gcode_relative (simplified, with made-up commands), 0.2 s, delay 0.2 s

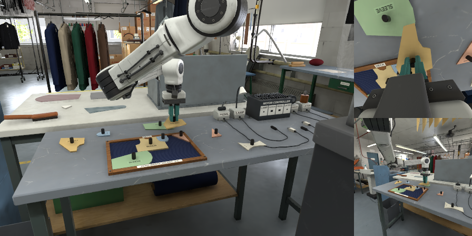R 784 -61 938, 1 -1 -100, -11 -99 1, 13. Base. Camera -170 281 1295, 88 -33 -33, -35 -94 1

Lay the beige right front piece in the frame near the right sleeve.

G91 G1 X-21.3 Y51.2 Z0.1 A0.0 B0.0 C0.0 S0.3
